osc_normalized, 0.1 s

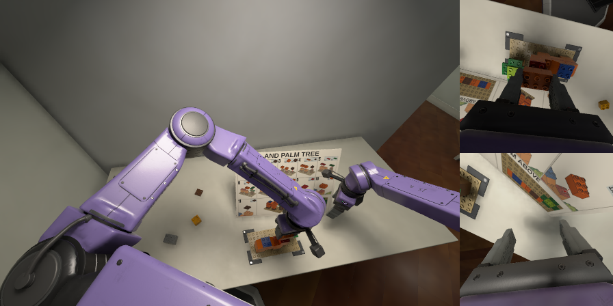R 540 -251 881, 0 0 -100, 97 -25 0, 80. L 363 -87 905, 0 1 -100, -52 86 1, 47. Base. Camera 123 26 1537, 61 23 -76, 35 -93 0

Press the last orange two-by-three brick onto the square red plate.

[0.000, 0.000, 0.000, 0.000, 0.000, 0.000, -0.70, -0.001, -0.004, -0.009, 0.000, 0.000, 0.000, 0.22, 0.000, 0.000, 0.000]
